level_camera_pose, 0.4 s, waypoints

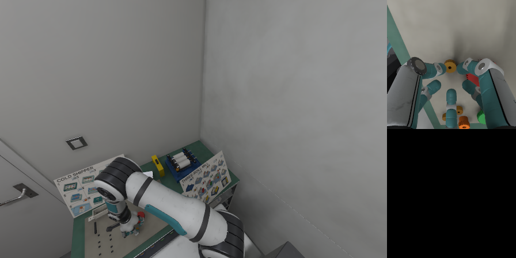R -359 967 276, 7 100 1, 49 -4 87, 38, tips 0 -27 146, 26 -9 147, 16 22 147, -16 21 146, -25 -8 147. Base. Camera 1033, 0 60 80, 100 0 0
R410742319507600501549496587038t500500500i500500500m500500500r500500500l500500500 B500500500

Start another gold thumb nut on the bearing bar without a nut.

R410744318506600500545497589037
